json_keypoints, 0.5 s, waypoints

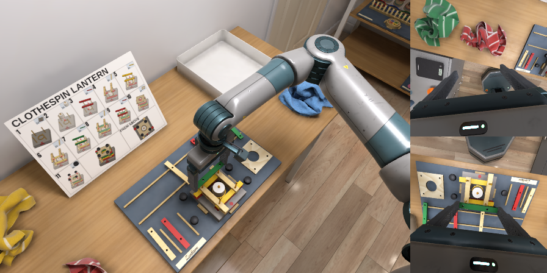R 554 -267 132, 0 0 -100, 39 92 0, 114. L 677 244 304, 0 0 -100, 0 -100 0, 128. Base. Camera 444 99 898, 18 -52 -83, -93 -37 3
{"right": {"points": [554.5, -267.6, 252.1, 528.5, -329.2, 132.1, 580.1, -205.6, 132.2]}, "left": {"points": [677.7, 244.3, 424.0, 677.5, 170.3, 303.9, 677.3, 318.3, 304.0]}, "base": [0.0, 0.0, 0.000]}

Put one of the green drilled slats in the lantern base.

{"right": {"points": [556.1, -266.8, 219.4, 532.0, -323.8, 99.4, 579.8, -209.5, 99.4]}, "left": {"points": [677.9, 244.5, 423.8, 677.7, 170.5, 303.8, 677.5, 318.5, 303.8]}, "base": [0.1, 0.0, 0.000]}
